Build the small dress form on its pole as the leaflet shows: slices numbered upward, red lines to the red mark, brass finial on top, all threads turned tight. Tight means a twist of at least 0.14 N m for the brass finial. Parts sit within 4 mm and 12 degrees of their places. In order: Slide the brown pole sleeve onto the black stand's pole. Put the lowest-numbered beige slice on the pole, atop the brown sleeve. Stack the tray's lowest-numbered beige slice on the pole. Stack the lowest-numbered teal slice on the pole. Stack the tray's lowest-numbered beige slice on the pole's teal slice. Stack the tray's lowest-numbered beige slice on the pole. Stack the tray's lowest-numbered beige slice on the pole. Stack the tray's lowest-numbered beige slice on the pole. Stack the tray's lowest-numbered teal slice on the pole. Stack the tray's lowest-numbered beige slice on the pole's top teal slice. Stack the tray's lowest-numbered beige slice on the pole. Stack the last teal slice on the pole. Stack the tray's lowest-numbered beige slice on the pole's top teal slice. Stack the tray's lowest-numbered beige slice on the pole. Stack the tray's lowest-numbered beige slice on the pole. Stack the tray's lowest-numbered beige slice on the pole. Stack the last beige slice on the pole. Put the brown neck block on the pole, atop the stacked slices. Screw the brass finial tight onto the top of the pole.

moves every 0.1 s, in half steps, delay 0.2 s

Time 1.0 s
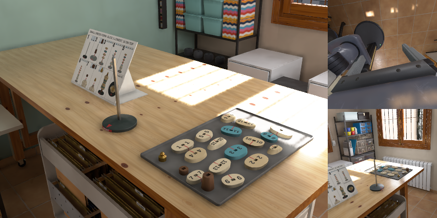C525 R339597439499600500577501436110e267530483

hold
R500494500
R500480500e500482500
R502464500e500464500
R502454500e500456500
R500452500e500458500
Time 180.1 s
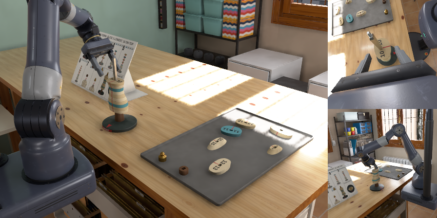C525 R442600564545578456431499428070e410524510

R569412468508494508500
R597442465508494508500
R613484468506496506500
R619518472504494506500
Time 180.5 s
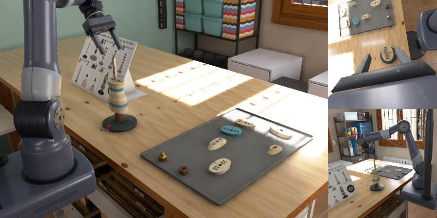C525 R453582560542583462433499425070e414519499

R619540474504494504500
R615554476504494502500
R613562478504492502500
R609566478502492502500
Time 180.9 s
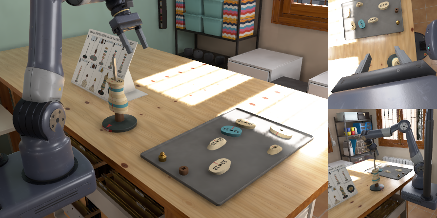C525 R481589554539586467437499423070e422520498

R607570478500494500500
R605574477498492496500
R605574475498492496500
R603574473498494494500
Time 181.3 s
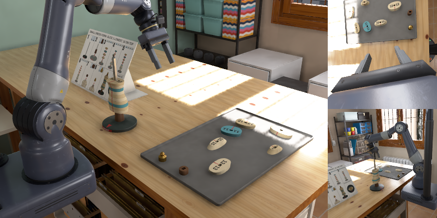C525 R502602550539587469440498420070e434524503

R603576473496494492500
R601578473496492492500
R601578471496492492500
R599578469494494490500
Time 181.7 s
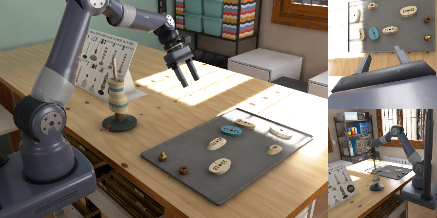C525 R525618544544584469444498417070e447533507

R595580469494494490500
R587578471494494490500
R569568476496496490500
R547556484498496492500
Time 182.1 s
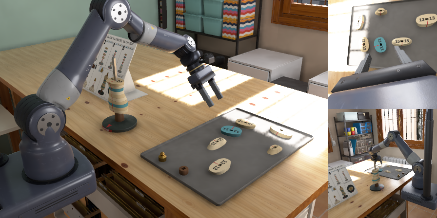C525 R546635538550580468448498415070e462545511

R528542489498498494500
R514530492
R504518496
R500508498
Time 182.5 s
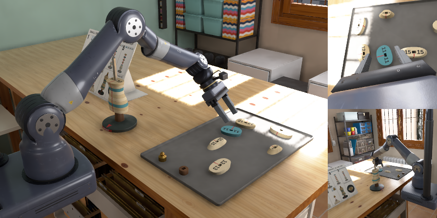C525 R556647534554577467449499414070e468553512

hold
hold
hold
hold
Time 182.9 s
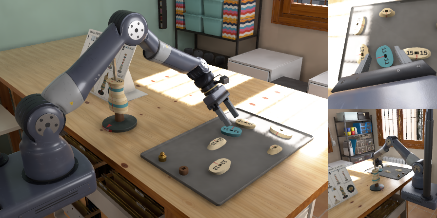C525 R556648534555577467449499414070e468553512

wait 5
R498498500
hold
hold
hold
R498518498500498500500
R498536500
R498540500
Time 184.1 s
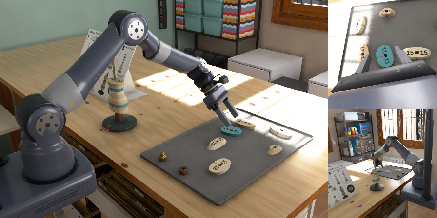C525 R556651534555577468450499413070e469554512

R498534498
R498526498
R498516498500500500483
R498506498
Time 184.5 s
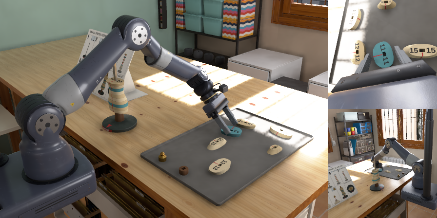C525 R556657534555577467450499413070e471558514

hold
hold
hold
hold
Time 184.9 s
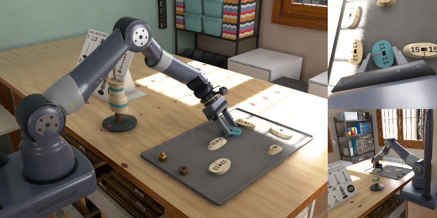C525 R556658534555577467450499413058e471559514

R500496498500500500495
R500486498
R498474498
R498462498
R496452500500498500500
R484438505504484506500
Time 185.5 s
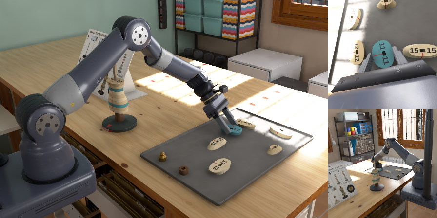C525 R556655534555577467450499413058e470556513

R466430513508470514500
R443420520509454522500
R427418526507442526500
R423422525505438526500
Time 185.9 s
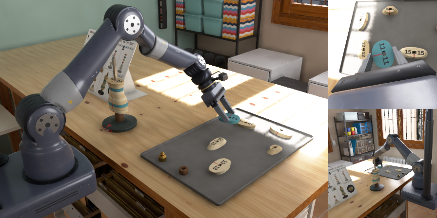C525 R549639537552583483470499405058e461542506

R423430527501436524500
R421434527497432522500
R417434529497428520500
R411432531495422518500
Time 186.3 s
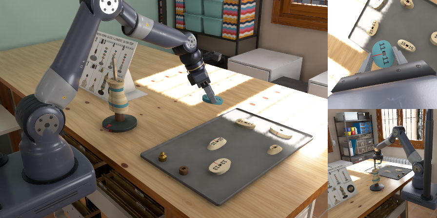C525 R534625543541591504512499401058e448528497

R409434531494420514500
R405434529496418508500
R405434527498418504500
R403434525500416502500
